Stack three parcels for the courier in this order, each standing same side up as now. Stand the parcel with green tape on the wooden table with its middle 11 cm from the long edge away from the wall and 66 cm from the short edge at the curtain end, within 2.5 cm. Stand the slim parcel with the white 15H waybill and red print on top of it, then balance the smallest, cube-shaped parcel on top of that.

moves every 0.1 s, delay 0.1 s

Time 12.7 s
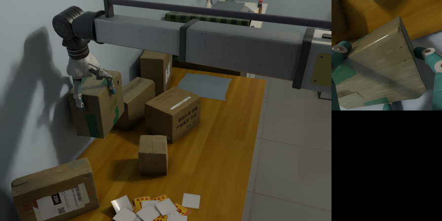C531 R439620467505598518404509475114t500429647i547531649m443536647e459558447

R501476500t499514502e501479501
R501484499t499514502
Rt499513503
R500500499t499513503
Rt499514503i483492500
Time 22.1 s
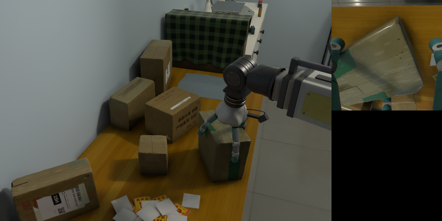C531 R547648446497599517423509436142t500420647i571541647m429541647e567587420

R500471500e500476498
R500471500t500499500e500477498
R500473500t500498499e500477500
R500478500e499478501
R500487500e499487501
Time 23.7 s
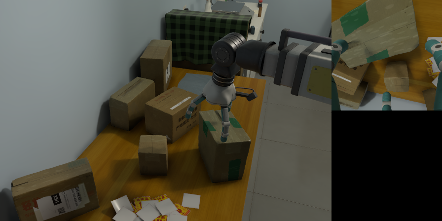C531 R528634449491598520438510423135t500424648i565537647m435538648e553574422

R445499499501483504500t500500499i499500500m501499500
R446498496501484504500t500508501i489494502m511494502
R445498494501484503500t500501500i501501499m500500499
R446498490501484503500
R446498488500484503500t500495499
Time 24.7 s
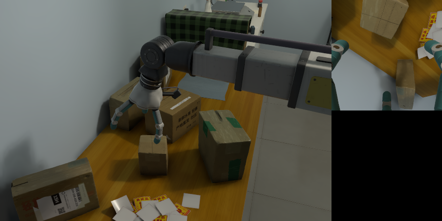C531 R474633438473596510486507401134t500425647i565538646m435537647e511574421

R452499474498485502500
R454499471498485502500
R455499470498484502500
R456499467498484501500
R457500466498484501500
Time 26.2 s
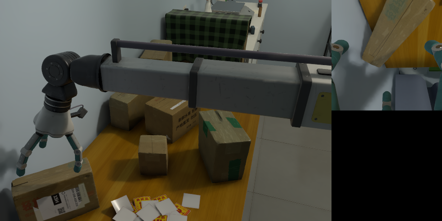C531 R426632400471595485546500411134t500425647i565538646m435537647e467574404

R501500500
R502500499500499500500
R503500499
R503500498
R502500499
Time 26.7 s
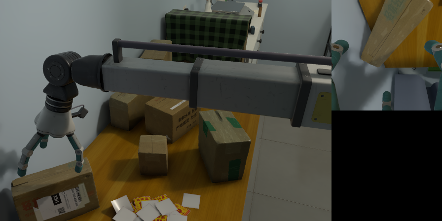C531 R427632399471595485547500412134t500425647i565538646m435537647e468574403

hold
hold
hold
R500505500e500505500
R500513500e500513500
R500522500e500520500
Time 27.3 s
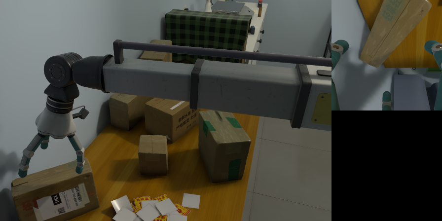C531 R427634399471595485547500412134t500425647i565538646m435537647e468576403

R500525500e499523500
R500524500e500524500
R500518500e501518500
Re501509500
hold
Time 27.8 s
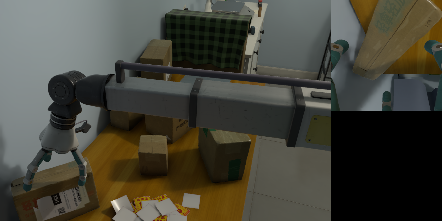C531 R427644399471595485547500412134t500425647i565538646m435537647e468586403

hold
R500502500
R500509500e500509500
R500518500e500517500
R500525500e499522500
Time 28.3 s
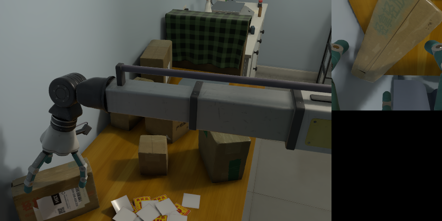C531 R427649399471595485547500412134t500425647i565538646m435537647e468589403

R500527500e499524500
R500524500e500523500
R500518500e501518501
hold
hold
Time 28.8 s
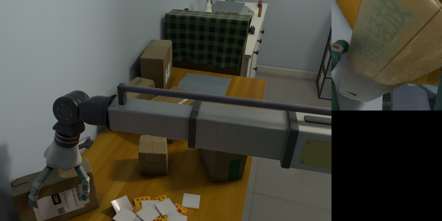C531 R427657399471595485547500412134t500425647i565538646m435537647e468599403

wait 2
Rt500501500i499499500
Rt500505500i496498500m503498500
Rt500508500i493496500m507496500
Rt500510500i492495500m509495500
Rt500509500i491495500m509495500
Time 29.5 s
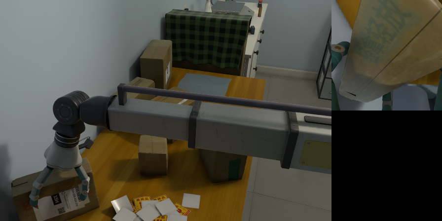C531 R427657399471595485547500412115t500434647i557533646m443533647e468599403

Rt500507500i491494500m509495500
Rt500505500i490494500m510494500
Rt500493500i490494500m510494500
Rt500492500i490494500m510494500
Rt500502500i497498500m503498500
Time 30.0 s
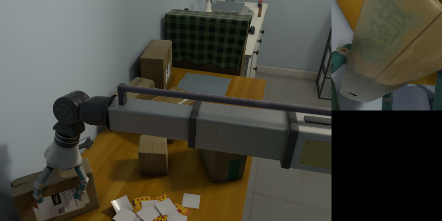C531 R427657399471595485547500412097t500432647i544525646m456525647e468599403

Rt500515500i491495499m509495499
Rt500506500i498499500m501499500
Rt500505500i498499500m502499500
Rt500511500i490493499m508495499
Rt500519499i482488496m517490496
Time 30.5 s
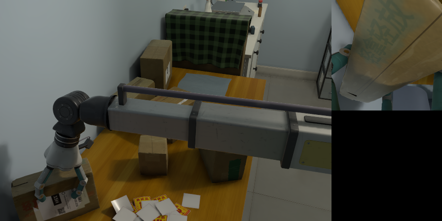C531 R427657399471595485547500412085t500440647i539524646m461523646e468599403

Rt500521499i479486495m520488495
Rt500521499i484486495m515488496
Ri490486496m509488497
Rt500520499i492485497m506488498
hold
Ri493484496m505487497
hold
R500498500
R501494500i494484496m504487497e501494500
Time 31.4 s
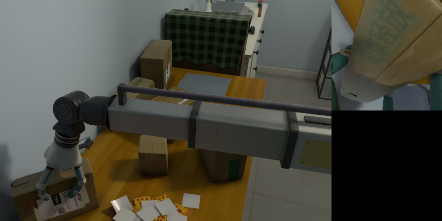C531 R427657399471595485547500412073t500440646i531521646m471521645e468599403

R501488500e501488500
R501481500e501482500
R500475500i495483497m503486498e502478501
R500470500e503476501
R500468500m502486498e504477502
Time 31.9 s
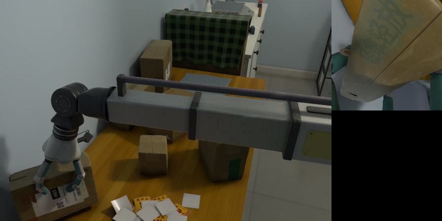C531 R427648399471594484547500412073t500439646i532521646m471520645e469590404

R501468500e504477501
R501470500i496483496m500486498e502477501
R501471500e500477500
R500470500e501477500
R500470500e501477500
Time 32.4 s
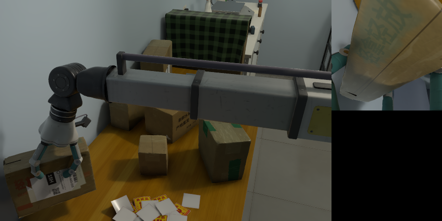C531 R427636399470594484547500412074t500439646i532520646m470519646e469577404

R500469500e501477501
R501470500e501477500
R501470500e501477500
R501471500e500477500
R500471500e500477500
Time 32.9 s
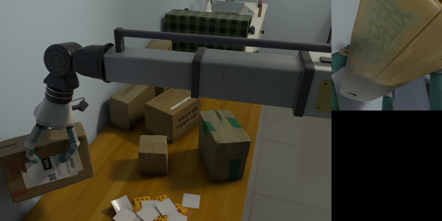C531 R427624399470594484547500412074t500439646i532520646m470519646e469565404

R500471500e500477500
R500472500e500477500
R501475500e499477499
R501481500e499481499
R500488500e499490499
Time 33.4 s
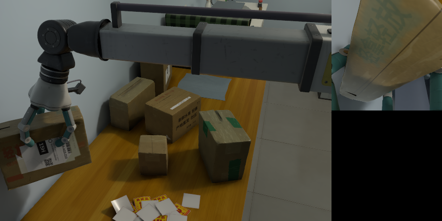C531 R427612399471594484547500412074t500439646i532520646m470519646e469552403

R500496500e500498500
Re500501500
hold
hold
R504500504500502500500
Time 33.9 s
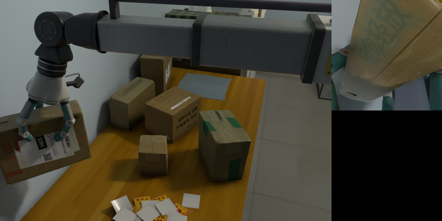C531 R427610399471595485547500412074t500439646i532520646m470519646e468552403

R508500509500504500500
R517499517500508501500
R524499524501512501500m500486497
R533500531501516500500
R538500534500519500500
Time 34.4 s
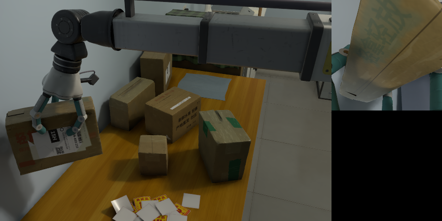C531 R436610409469595490531500405074t500439646i532520646m470519645e479552409

R541500536500520500500
R541500534500520500500
R542500533501520500500
R542500531501520500500
R543500529501520500500
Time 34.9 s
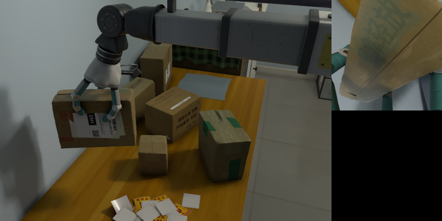C531 R458610427468595501495500400074t500439646i532520646m470519645e501552417

R543500527500519500500
R543500525500519500500
R543500524501520500500
R544500523501520500500
R544500521501520500500
